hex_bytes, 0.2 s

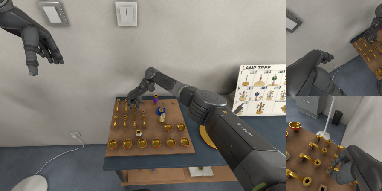R -46 530 439, 1 97 -26, -100 0 -4, 0, tips 15 38 123, 16 58 124, 6 43 65, -10 41 58, -21 40 52. L -275 174 305, 2 97 -26, 8 -26 -96, 96, tips 15 12 123, 21 -106 124, 4 -106 125, -13 -107 122, -28 -104 102. Base. Head -5 39. Camera 581, 1 70 72, 100 -1 0

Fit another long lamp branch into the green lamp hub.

83B801741800800800FFF80080080080080080080180D7FA7F580B7E7800800800800800800800800800000800800800800800800800800800800800800800800800800800800800800
